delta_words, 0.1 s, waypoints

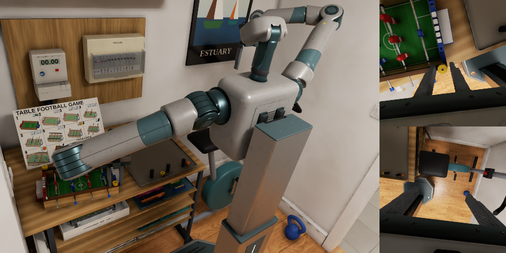R 386 527 1528, 0 100 0, 82 0 57, 128. L -217 983 988, 0 100 1, 94 0 35, 38. Base. Camera 1903, 7 53 84, 99 -14 0

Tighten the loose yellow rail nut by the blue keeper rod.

R right 1 tipaway 0 L near 1 ccw 1 close 3 B500499500
